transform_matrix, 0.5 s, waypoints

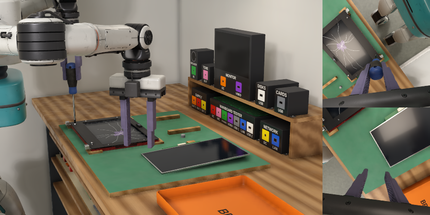R 394 -331 98, 0 0 -100, 82 -57 0, 50. L 290 117 188, 0 0 -100, -92 39 0, 31. Base. Camera 112 -1463 489, 28 93 -25, 96 -29 -2
right matrix: 0.567 0.824 0.001 0.394 0.824 -0.567 0.004 -0.331 0.004 -0.001 -1.000 0.098; gripper: 0.050
left matrix: -0.391 -0.921 -0.001 0.290 -0.921 0.391 0.000 0.117 0.001 0.001 -1.000 0.188; gripper: 0.031
base: 0.000 0.000 0.000

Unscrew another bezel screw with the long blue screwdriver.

left matrix: 0.623 -0.782 0.001 0.289 -0.782 -0.623 -0.001 0.116 0.001 0.000 -1.000 0.186; gripper: 0.000
